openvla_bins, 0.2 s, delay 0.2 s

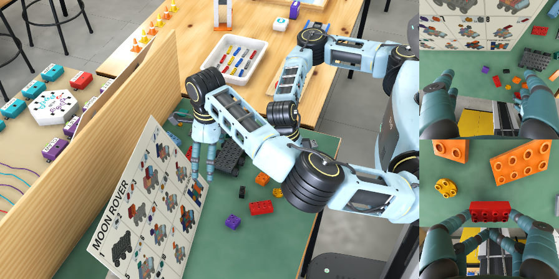R 269 93 1349, 34 74 57, 36 -67 65, 57, tips 19 -35 130, 19 38 131, -19 6 125, -19 -5 125. L -2 41 1129, 3 71 71, 22 -69 69, 112, tips 19 66 131, 19 -66 131, -19 -66 131, -19 66 131. Base. Camera 1973, -3 -71 -71

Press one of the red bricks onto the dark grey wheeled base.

103 111 140 126 90 89 96 128 128 128 128 128 128 128 128 128 128 128 128 128 128 128 128 128 128 255 128 128 128 128 128 128 128 128 128 128 128 128 128 128 128
